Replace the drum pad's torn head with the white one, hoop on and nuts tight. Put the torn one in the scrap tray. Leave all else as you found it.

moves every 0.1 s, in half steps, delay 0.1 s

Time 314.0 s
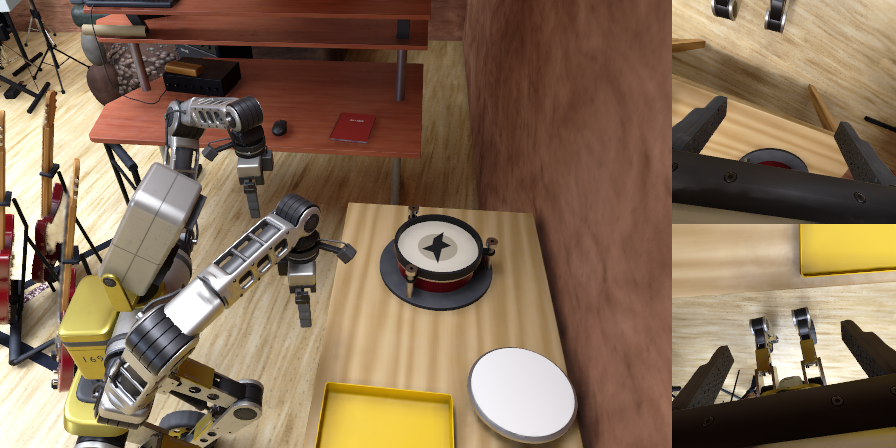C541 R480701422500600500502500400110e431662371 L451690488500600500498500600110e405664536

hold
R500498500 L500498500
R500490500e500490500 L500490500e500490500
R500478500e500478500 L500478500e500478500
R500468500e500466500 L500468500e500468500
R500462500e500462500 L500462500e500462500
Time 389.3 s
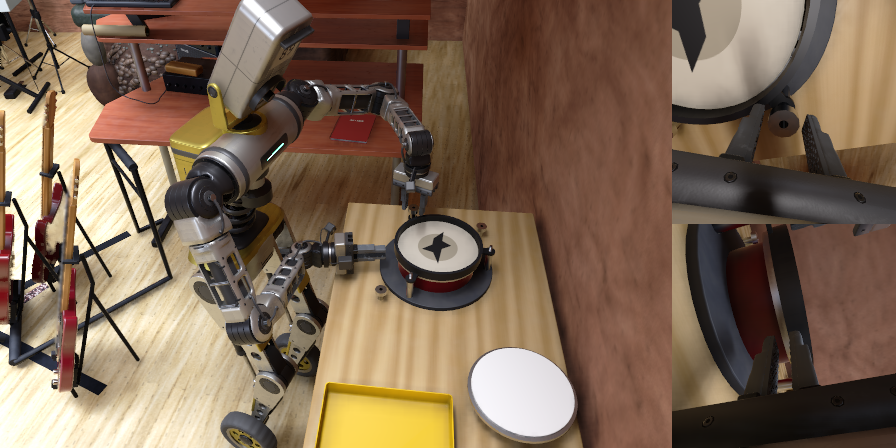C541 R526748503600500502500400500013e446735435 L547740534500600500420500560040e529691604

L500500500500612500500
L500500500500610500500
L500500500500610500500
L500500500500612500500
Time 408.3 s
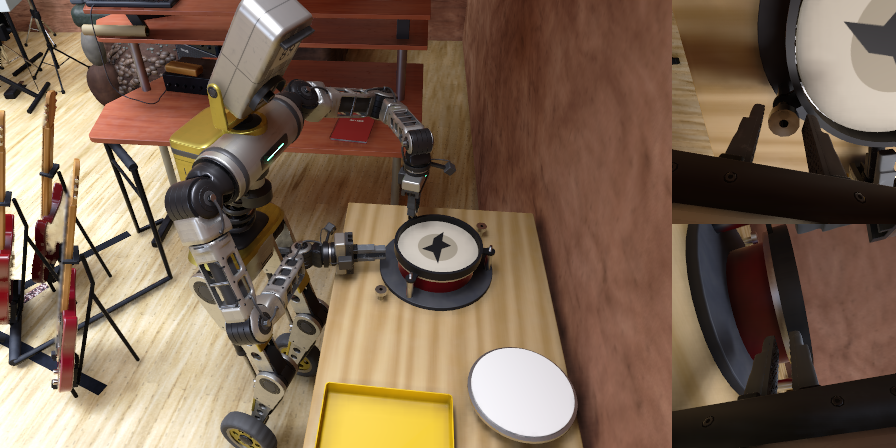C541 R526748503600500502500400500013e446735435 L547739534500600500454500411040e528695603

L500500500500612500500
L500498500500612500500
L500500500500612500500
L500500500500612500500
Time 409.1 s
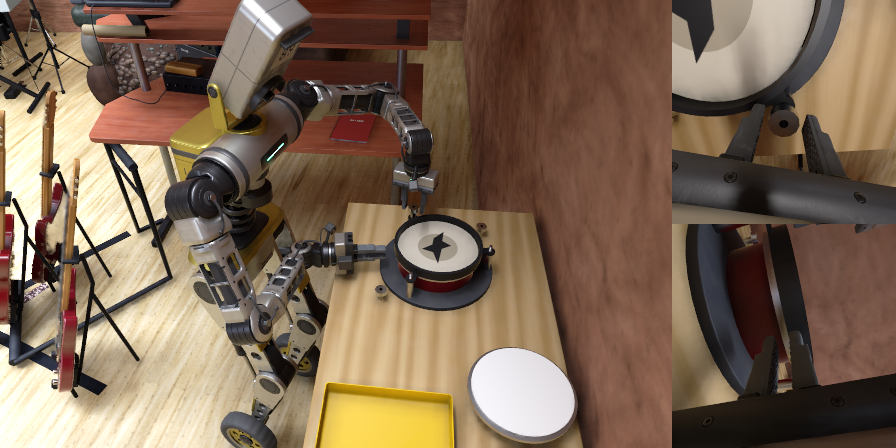C541 R526748503600500502500400500013e446735435 L547739534500600500415500552040e529691604

L500500500500612500500
L500500500500612500500
L500500500500610500500
L500500500500610500500
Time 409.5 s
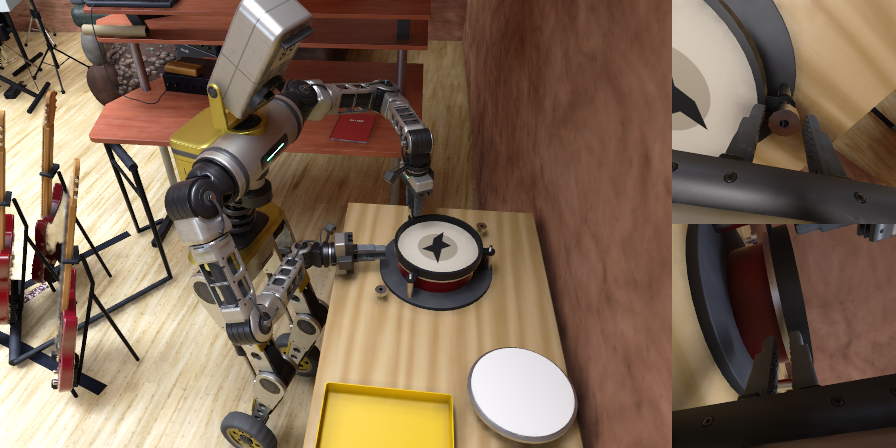C541 R526748503600500502500400500013e446735435 L547739534500600500480500598040e530690604

L500500500500612500500
L500500500500612500500
L500500500500612500500
L500500500500604500478
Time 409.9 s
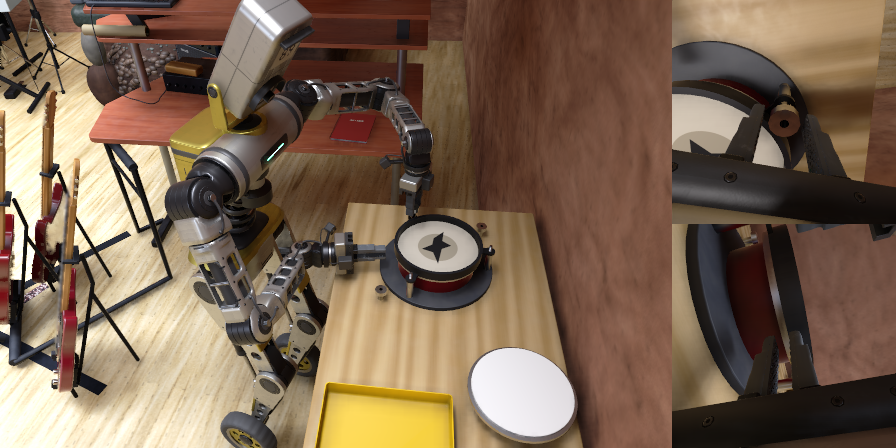C541 R526748503600500502500400500013e446735435 L547739534500600500558500581040e530688604

L500500500500568500500
L500500500500528500500
hold
hold
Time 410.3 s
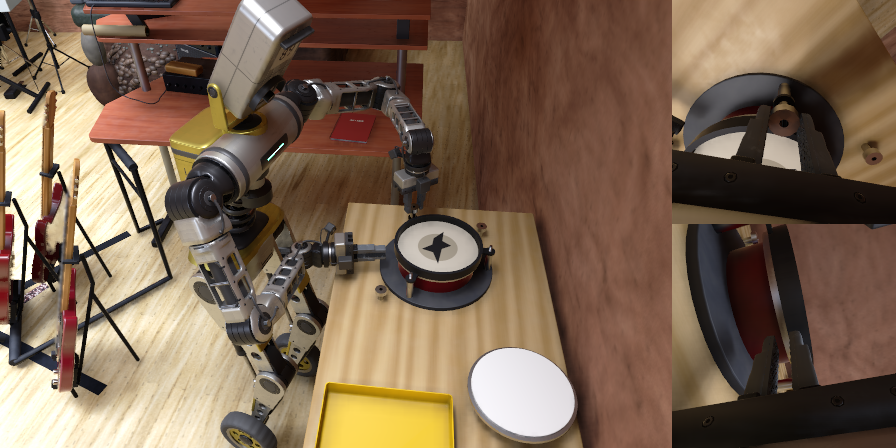C541 R526748503600500502500400500013e446735435 L547739534500600499591500542029e530688605

hold
hold
L500500500500458500500
L500498500500414500500
L500498500502396501500e502500497
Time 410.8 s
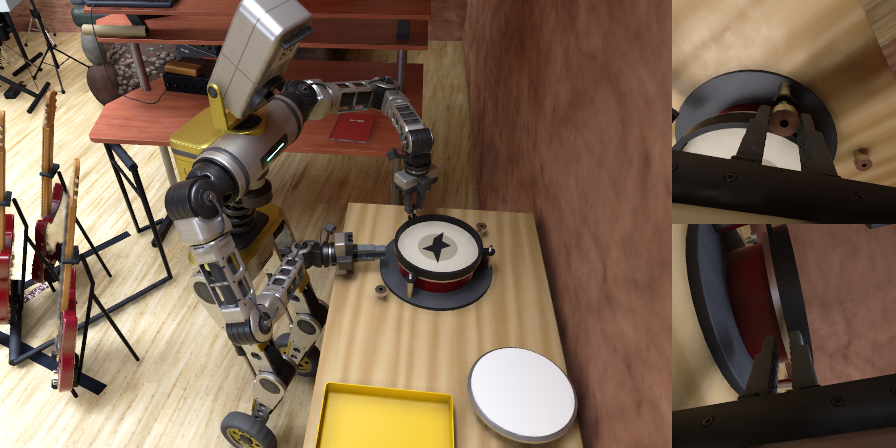C541 R526748503600500502500400500013e446735435 L547739534500600499574500567029e530688604

L500498500502394501500
L500498500500394500500
L500498500500394500500
L500498500500394500500
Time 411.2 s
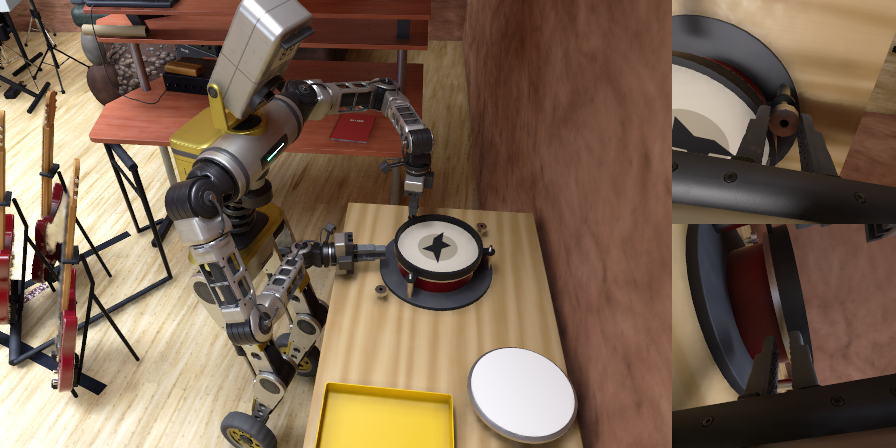C541 R526748503600500502500400500013e446735435 L547739534500600500515500599029e530688604

L500498500500394500500
L500498500500394500500
L500496500500394500500
L500496500500394500500
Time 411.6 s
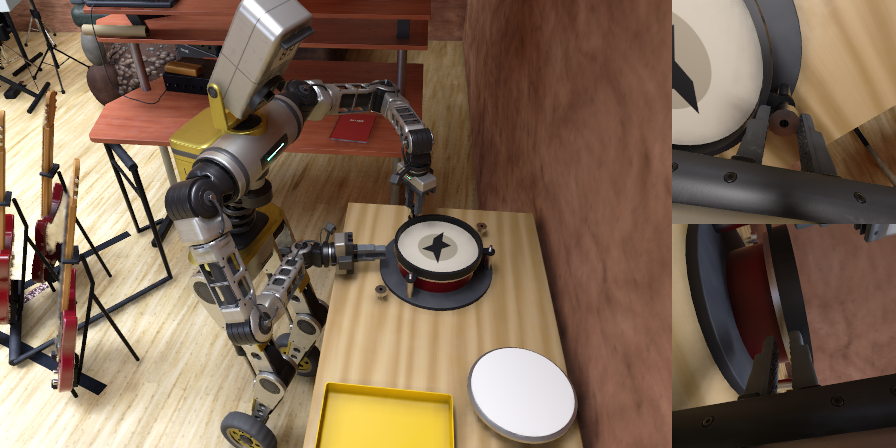C541 R526748503600500502500400500013e446735435 L547739534500600500441500581029e529690604

L500496500500394500500
L500496500500392500500
L500496500500392500500
L500496500500394500500
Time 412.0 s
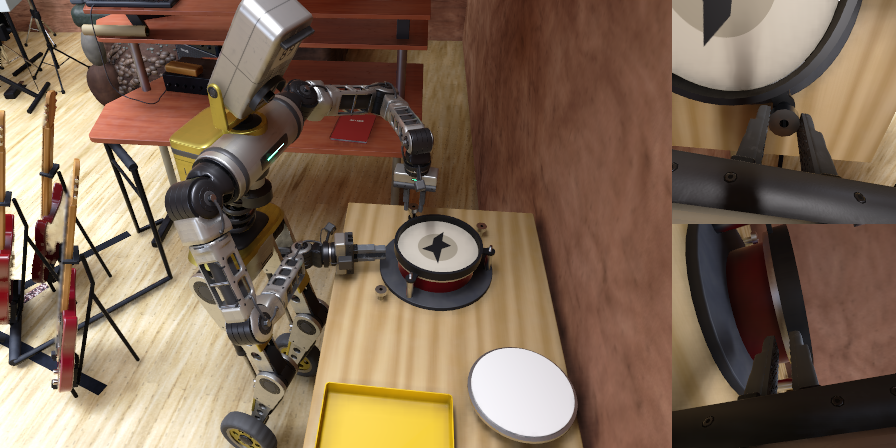C541 R526748503600500502500400500013e446735435 L547739534500600500401500516029e529692604

L500496500500394500500
L500496500500394500500
L500496500500394500500
L500494500500394500500e501500498
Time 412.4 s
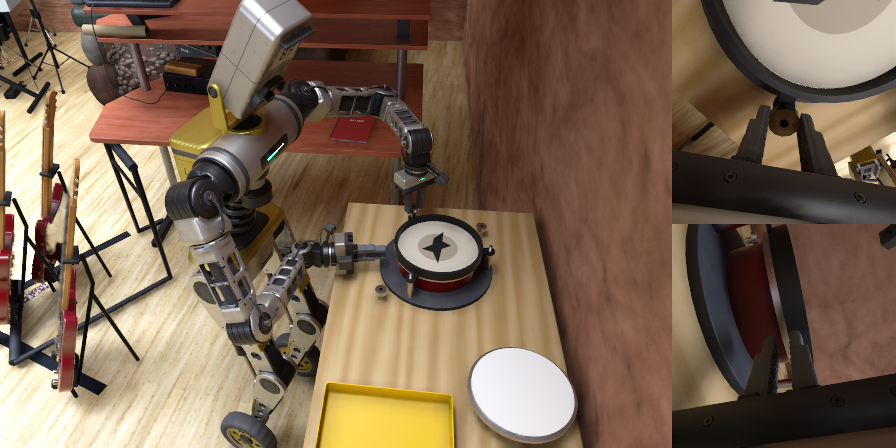C541 R526748503600500502500400500013e446735435 L547739534500600500419500442029e529693604

L500494500500394500500
L500494500500394500500
L500494500500394500500
L500494500499394502500
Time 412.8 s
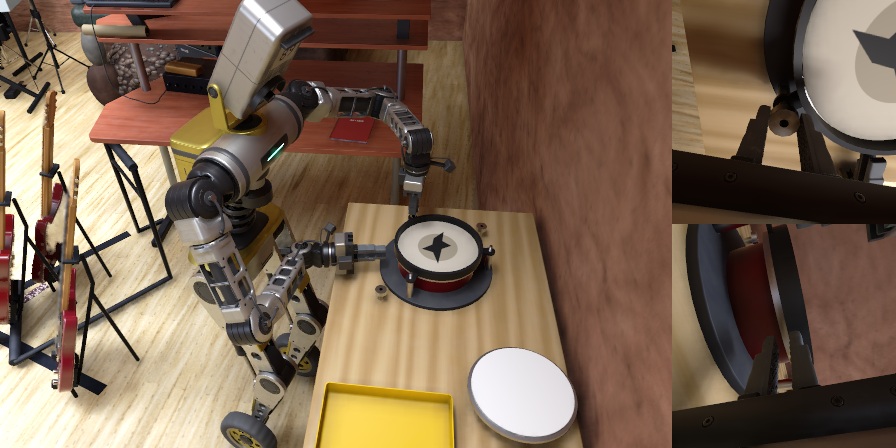C541 R526748503600500502500400500013e446735435 L547739534500600500483500401029e528695603

L500494500499394502500
L500494500500394500500
L500494500500394500500
L500494500500394500500
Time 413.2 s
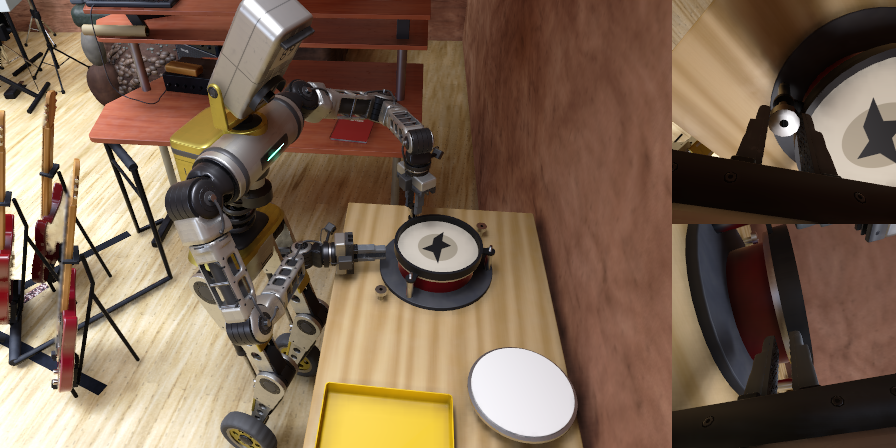C541 R526748503600500502500400500013e446735435 L547739534500600500557500418029e528697603

L500494500500400500500
L500496500500436500500
hold
hold
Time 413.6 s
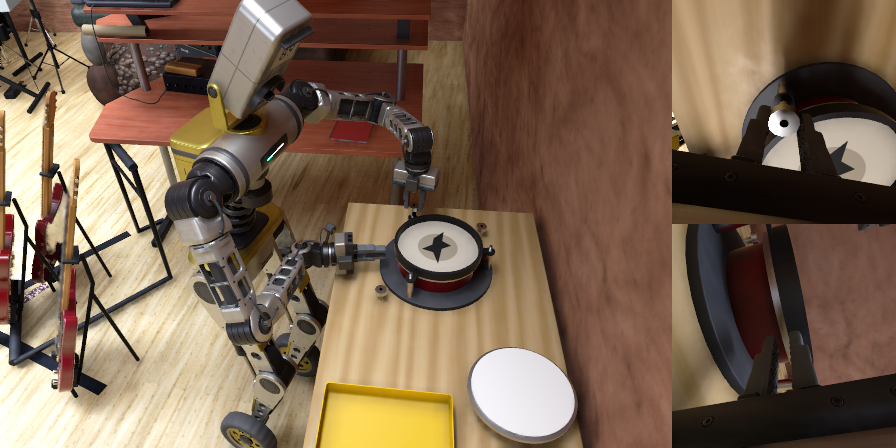C541 R526748503600500502500400500013e446735435 L547738534500600499593500462029e527699602

hold
L499488502
L499478502e507482500
L500472500e511474502
L500472500e510478499
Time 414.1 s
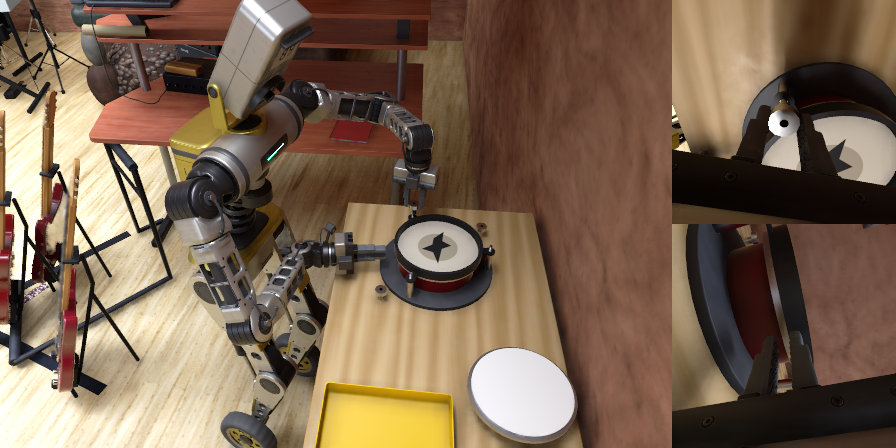C541 R526748503600500502500400500013e446735435 L547735534500600500593500462029e528697602

L507474512e503482507
L516480527e494480520
L532496549
L544514564
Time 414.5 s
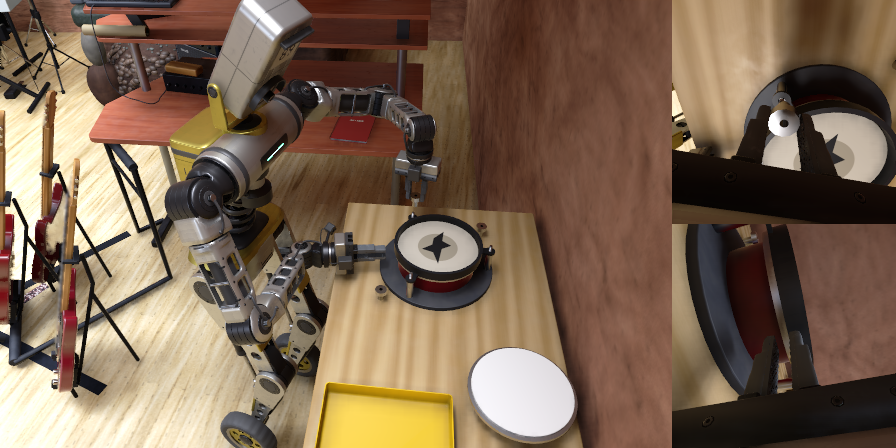C541 R526748503600500502500400500013e446735435 L549730537500600500593500462029e528693604

L541544562
L531568548
L516586527
L506590509
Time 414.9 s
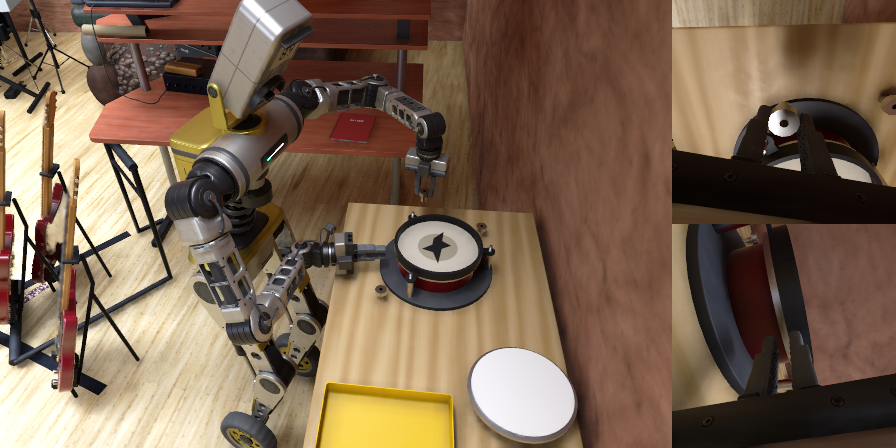C541 R526748503600500502500400500013e446735435 L557739549500600499593500462029e523690612

L500580500
L498564499
L498542499
L500526500
